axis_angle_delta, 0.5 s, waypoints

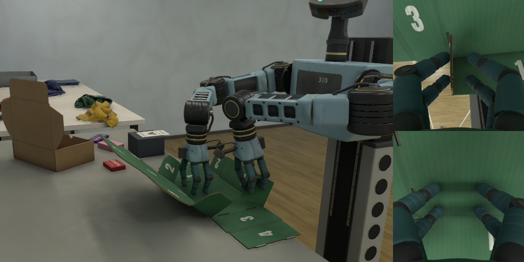R 514 -26 797, 1 0 -100, -4 100 0, 47, tips 19 -32 130, 19 32 130, -19 30 131, -19 -32 131. L 408 123 844, -22 6 -97, -11 -99 -3, 21, tips 19 19 131, 19 -18 131, -19 -19 131, -19 19 131. Base. Camera 914 884 1210, -39 -89 -24, -92 40 2

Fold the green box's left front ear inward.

right position: 0.0 0.0 -1.0; rotation: 0.02 0.75 0.66 0.7; gripper: 4.9; thumb: 0.0 -0.1 0.0; index: 0.0 0.1 0.1; middle: 0.0 0.2 0.1; ring: 0.0 0.1 0.1
left position: 0.2 5.4 5.0; rotation: -0.25 -0.02 0.97 33.8; gripper: 2.7; thumb: 0.0 0.4 0.0; index: 0.0 -0.5 0.0; middle: 0.0 -0.4 0.0; ring: 0.0 0.4 0.0
base: 0.0 0.0 0.0
